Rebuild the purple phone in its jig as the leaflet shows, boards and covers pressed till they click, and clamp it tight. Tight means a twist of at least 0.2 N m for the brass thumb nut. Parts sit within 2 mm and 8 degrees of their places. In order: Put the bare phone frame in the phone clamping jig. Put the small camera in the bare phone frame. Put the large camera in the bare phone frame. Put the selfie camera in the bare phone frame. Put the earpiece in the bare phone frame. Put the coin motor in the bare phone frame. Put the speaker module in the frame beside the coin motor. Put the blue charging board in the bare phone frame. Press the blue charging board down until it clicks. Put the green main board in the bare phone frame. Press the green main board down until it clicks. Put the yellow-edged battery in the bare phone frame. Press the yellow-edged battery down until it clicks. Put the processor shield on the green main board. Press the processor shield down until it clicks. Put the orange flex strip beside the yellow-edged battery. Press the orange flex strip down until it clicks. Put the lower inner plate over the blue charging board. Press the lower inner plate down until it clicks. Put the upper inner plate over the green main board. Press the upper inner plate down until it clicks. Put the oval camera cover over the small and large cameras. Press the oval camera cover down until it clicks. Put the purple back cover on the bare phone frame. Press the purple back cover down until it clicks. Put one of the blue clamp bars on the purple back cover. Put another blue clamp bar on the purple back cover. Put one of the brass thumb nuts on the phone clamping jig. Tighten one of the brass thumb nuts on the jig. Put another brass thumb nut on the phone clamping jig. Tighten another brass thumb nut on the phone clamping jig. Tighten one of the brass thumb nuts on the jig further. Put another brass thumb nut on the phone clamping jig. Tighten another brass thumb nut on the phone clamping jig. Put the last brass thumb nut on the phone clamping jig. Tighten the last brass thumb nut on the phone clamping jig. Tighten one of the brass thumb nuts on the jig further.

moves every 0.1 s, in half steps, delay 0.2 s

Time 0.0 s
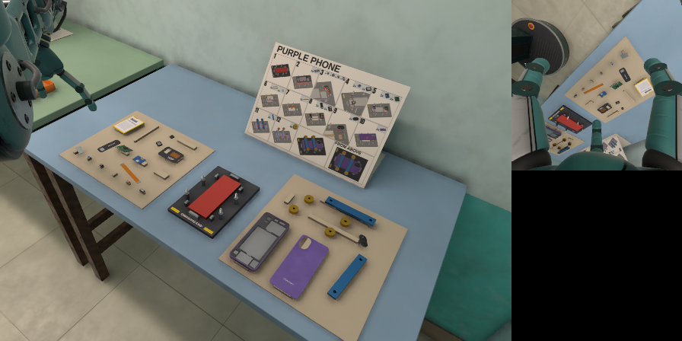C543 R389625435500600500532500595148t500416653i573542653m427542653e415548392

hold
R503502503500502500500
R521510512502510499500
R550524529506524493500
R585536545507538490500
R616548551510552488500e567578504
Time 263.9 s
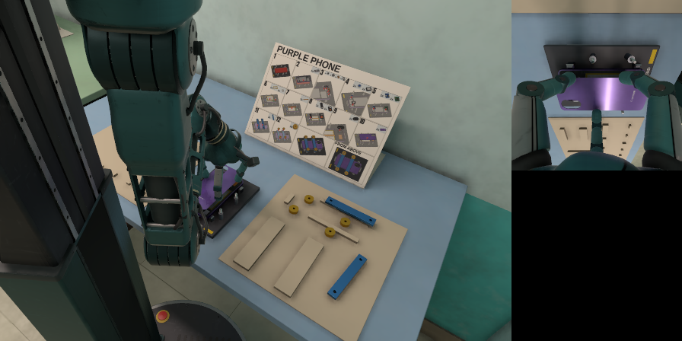C543 R489662415499600500410499457078t500455652i540523652m455526652e473629346

R504528495
R501524498
R500516500
R500510500t500503499
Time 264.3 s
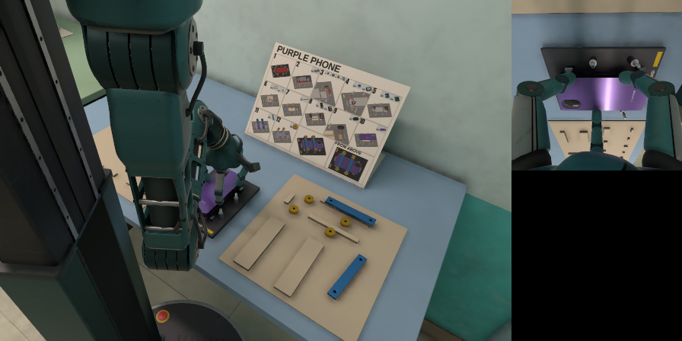C543 R490667414499600501409499458078t500455652i540523652m455526652e472629343

Rt500500499i498499500m506497500
Rt500494500i503502500m501499500
Rt500491500i506504500m498501500
Rt500491501i507504500
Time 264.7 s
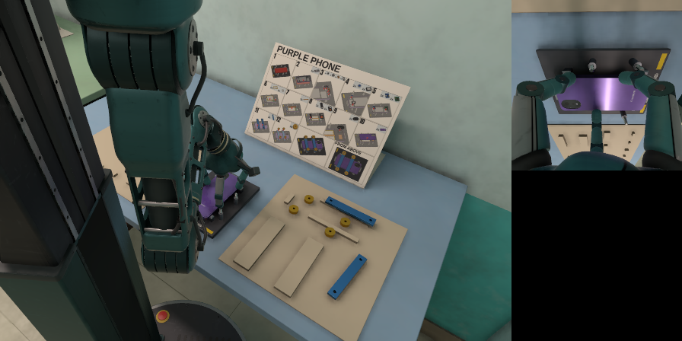C543 R490668414499600501409500458079t500455652i540523652m455526652e472629343

Ri507504500m497502500
Rt500498500i503502500m497502500
Rm499501500
hold
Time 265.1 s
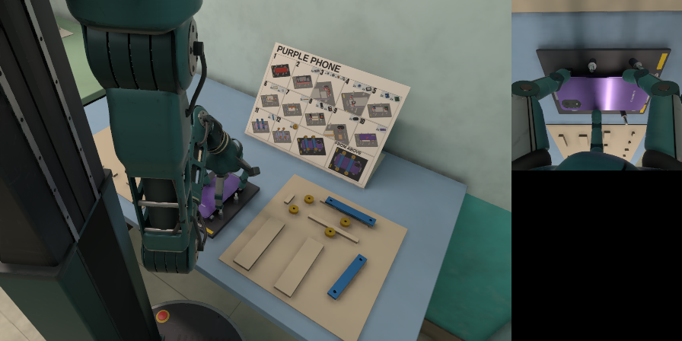C543 R490668414499600502409500458091t500446653i546526652m453527652e472629343

Ri502501500
Ri503502500
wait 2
R500494500
R500488500t500503500i499499500m502499500
R498490499t500509500i492496500m507496500
R496496501t500512500i490494500m510494500
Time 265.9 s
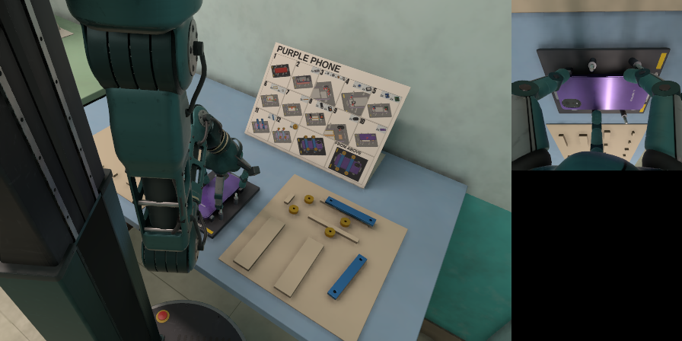C543 R490667414499600501409500458092t500446652i548527652m453527652e472629343

R494500500t500512500i490494500m510494500
R493500502t500512500i490494500m510494500
R494500500t500512500i490494500m510494500
R496500501t500503500i493496500
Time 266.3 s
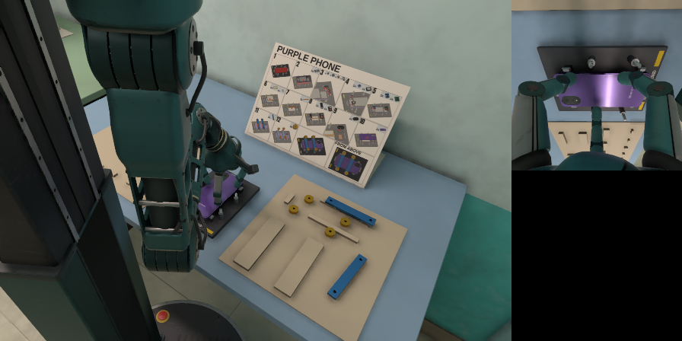C543 R489667414499600502409500458066t500460652i536521653m464521653e473629343

R496500501498500499500t500503499i495497499m505497499
R494500500t500502500i499499500m502499500
R494500500t500501500i499499500
R494502500t500503500i495497499m505497499
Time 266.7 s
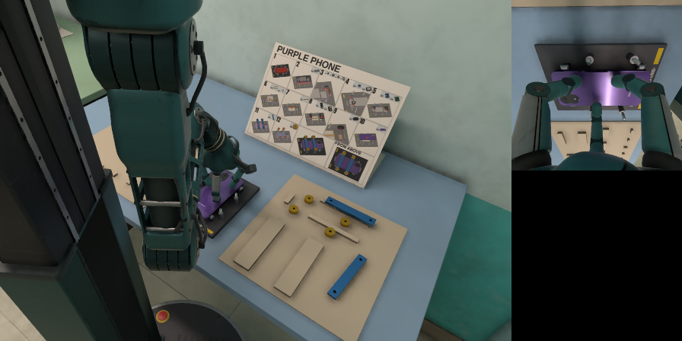C543 R488667415499600501409500458050t500467652i529517652m471517652e473629344

R494500500t500501500i499499500m502499500
R494500500i498499500m502499500
R496500501t500505499i495497499m505497499
R496500501499498498500t500501500i499500500m501499500
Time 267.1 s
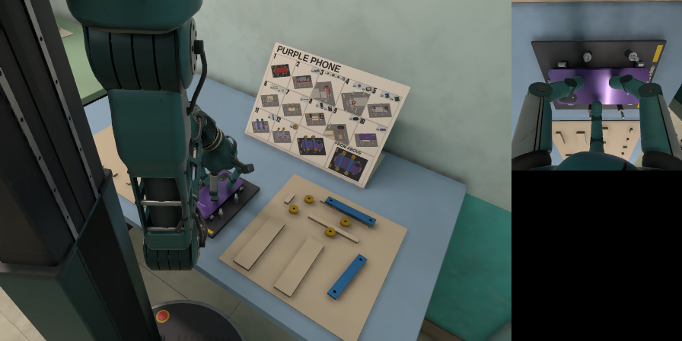C543 R486667415499600501409500458045t500469652i527515652m473515652e473629344

R494500500t500504499i495497498m505497498
R494502500t500498501i502501501m498501501
R498506501
R500510500t500498501
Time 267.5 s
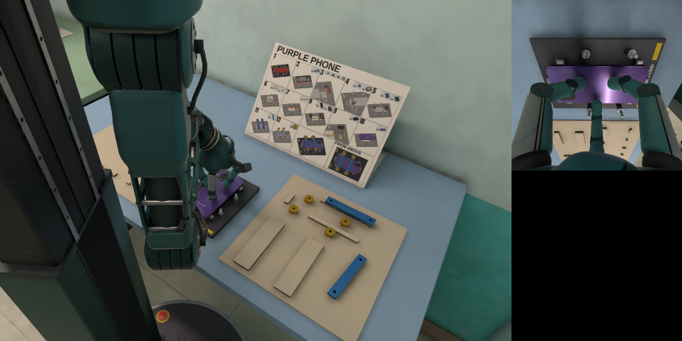C543 R485667415500600500410500457038t500472652i523513651m477513651e473629344

R500512500
R500516500
R500520500m499501500
R500524500i501501501
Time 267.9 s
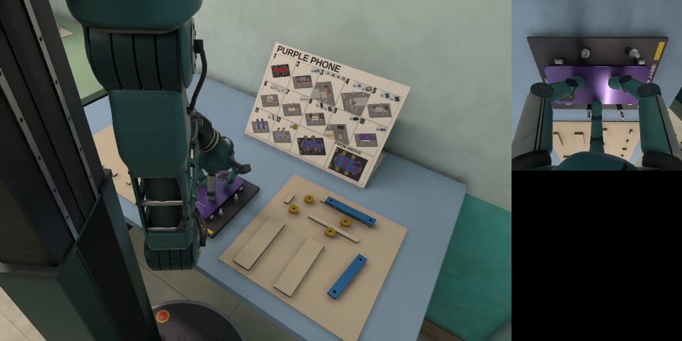C543 R485668415500600501410501457042t500470652i525515652m475515652e473629344

R500526500m498501501
R500520500t500498500i503502501m496502501
R500506500t500497501i504502502
R500490500m495503502
